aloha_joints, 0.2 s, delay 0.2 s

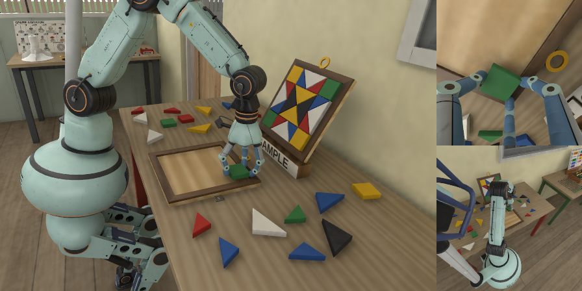R joints 46 23 100 11 50 -52, 331 -356 858, 0 -1 -100, 100 -1 0, 55, tips 0 -51 147, 23 15 148, -25 15 148. Torso joints 155. Base. Camera -36 -1009 1323, 36 81 -47, 92 -39 2
[0.808, 0.393, 1.743, 0.186, 0.870, -0.903, 0.39, 0.000, -0.051, 0.147, 0.023, 0.015, 0.148, -0.025, 0.015, 0.148, 0.155, 0.000, 0.000, 0.000]

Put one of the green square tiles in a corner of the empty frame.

[0.806, 0.401, 1.741, 0.186, 0.863, -0.902, 0.29, 0.000, -0.044, 0.146, 0.022, 0.011, 0.147, -0.024, 0.012, 0.147, 0.155, 0.000, 0.000, 0.000]
